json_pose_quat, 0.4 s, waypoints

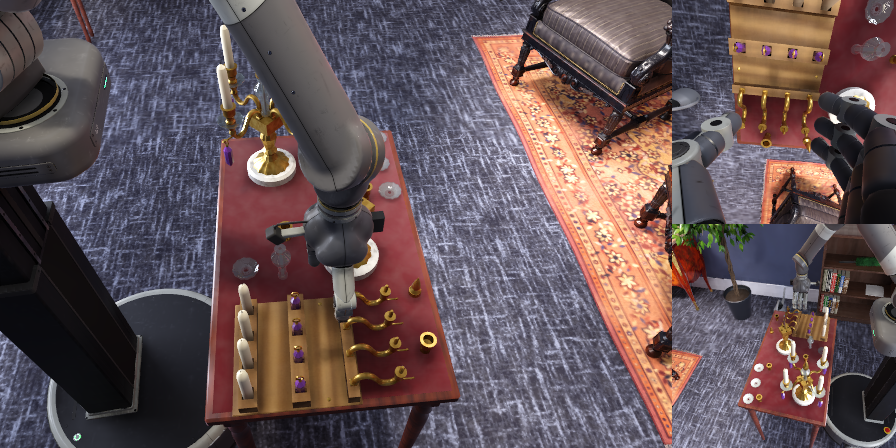R 513 -262 226, 0 0 -100, 2 100 0, 84, tips 0 -61 176, 30 46 178, 0 46 178, -30 46 178. Base. Camera 421 -699 917, 12 62 -78, 98 -17 2
{"arm": {"position": [0.513, -0.262, 0.226], "rotation": [0.001, -0.010, -1.000, -0.002], "gripper": 0.084, "thumb": [0.000, -0.061, 0.176], "index": [0.030, 0.046, 0.178], "middle": [0.000, 0.046, 0.178], "ring": [-0.030, 0.046, 0.178]}, "base": [0.000, 0.000, 0.000]}

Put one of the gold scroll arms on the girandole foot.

{"arm": {"position": [0.533, -0.263, 0.185], "rotation": [-0.001, -0.018, -1.000, 0.000], "gripper": 0.051, "thumb": [0.000, -0.043, 0.176], "index": [0.030, 0.027, 0.178], "middle": [0.000, 0.027, 0.178], "ring": [-0.030, 0.027, 0.178]}}
